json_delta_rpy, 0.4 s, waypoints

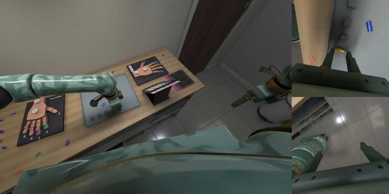R 237 -523 132, 0 0 -100, 0 -100 0, 110. L 396 94 36, 0 0 -100, 98 22 0, 34. Base. Camera 134 -14 548, 48 -10 -87, -21 -98 0

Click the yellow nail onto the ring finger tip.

{"right": {"position": {"x": 0.0, "y": 0.0, "z": 0.5}}, "left": {"position": {"x": -0.2, "y": -0.4, "z": -10.7}, "rotation": {"roll": 0.5, "pitch": -0.1, "yaw": -0.5}}, "base": {"forward": 0.3, "left": -0.3, "turn_left": -0.1}}
